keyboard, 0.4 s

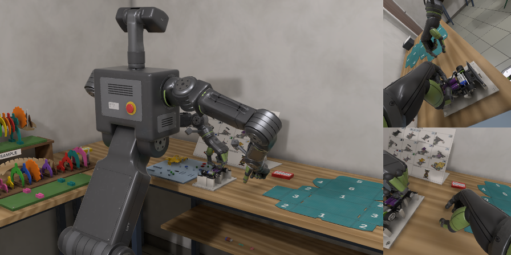R 232 617 1696, -28 86 44, 67 -15 73, 17, tips 15 24 124, 15 70 125, 7 44 74, -10 40 66, -21 39 60. L 106 609 1801, 0 100 1, -79 0 61, 6, tips 17 -30 107, 18 -58 108, 6 -44 74, -10 -40 66, -21 -39 59. Base. Camera 664, 0 23 97, 100 0 0

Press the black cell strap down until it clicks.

L> f7 x6 thumb 0 -5 0 index 1 4 0
